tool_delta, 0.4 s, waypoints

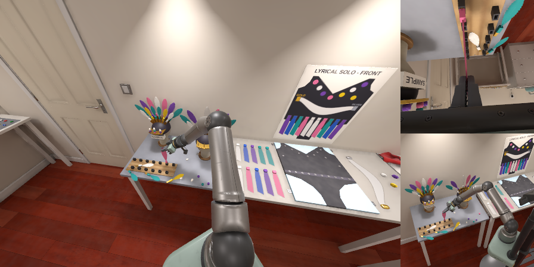R -262 695 651, -80 59 13, -16 0 -99, 2. Base. Head -27 40. Camera 875, 0 64 77, 100 0 0

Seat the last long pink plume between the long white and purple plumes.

R484500488500500500498 B500500500
